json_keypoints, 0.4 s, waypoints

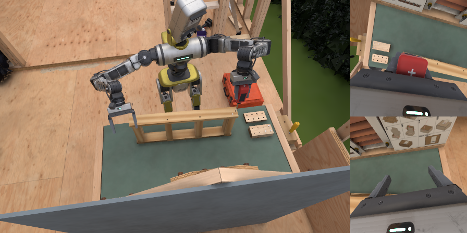R 483 -400 341, 72 0 -69, 0 -100 0, 100. L 508 184 432, 40 -5 -92, -12 -99 0, 42. Base. Camera 1069 -249 1317, -51 9 -85, 24 97 -4
{"right": {"points": [396.6, -400.0, 424.4, 482.8, -340.0, 341.1, 483.2, -459.7, 341.2]}, "left": {"points": [460.4, 190.2, 541.9, 504.1, 153.8, 431.9, 511.6, 215.1, 431.9]}, "base": [0.0, 0.0, 0.000]}

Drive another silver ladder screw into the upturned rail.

{"right": {"points": [397.2, -399.5, 423.7, 483.2, -339.2, 340.2, 483.8, -459.0, 340.3]}, "left": {"points": [506.7, 344.6, 542.2, 552.0, 318.9, 432.2, 556.8, 358.9, 432.2]}}
